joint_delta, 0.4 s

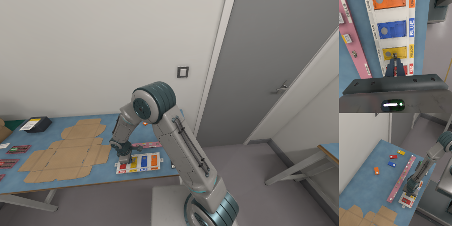R joints -39 38 18 114 -22 31 -19, 332 373 41, 0 0 -100, -100 -3 0, 6. Torso joints 537. Base. Camera 6 146 734, 73 -4 -68, -5 -100 0

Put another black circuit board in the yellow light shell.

R497509495500496491502501
